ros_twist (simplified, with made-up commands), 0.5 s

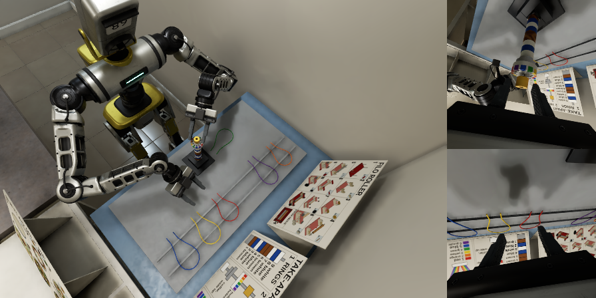R 541 -102 99, 68 18 -71, -26 97 0, 64. L 408 28 226, 39 -66 -64, 86 50 0, 41. Base. Camera 734 -232 984, -26 35 -90, 72 69 6

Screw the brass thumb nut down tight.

right_twist: {linear: {x: -0.040, y: 0.044, z: 0.082}, angular: {x: -0.26, y: 0.11, z: 0.53}}
right_gripper: {position: 0.036}
left_twist: {linear: {x: -0.042, y: 0.097, z: 0.029}, angular: {x: 0.01, y: -0.02, z: 0.03}}
left_gripper: {position: 0.080}
cmd_vel: {linear: {x: 0.000, y: 0.000}, angular: {z: 0.000}}
